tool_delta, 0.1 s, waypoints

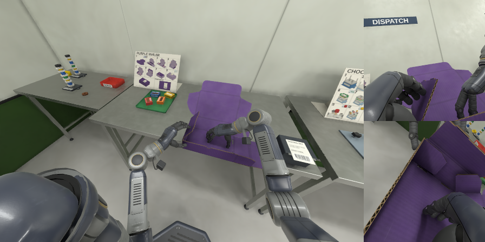R 191 520 392, 0 100 2, -92 -1 40, 86, tips 15 -3 125, 20 96 127, 3 99 125, -13 99 121, -28 99 105. L 21 447 380, 77 51 40, -18 76 -62, 73, tips 15 -2 125, 20 -91 126, 4 -90 125, -13 -88 122, -28 -90 109. Base. Head 17 43. Camera 1336, 0 68 74, 100 0 0

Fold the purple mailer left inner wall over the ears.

R502499512500502500486t500506501i500502499m501498501r500500500l500501499 L506502509481501520483t500491500i501501500m500501500r500502500l500500500 B501500500
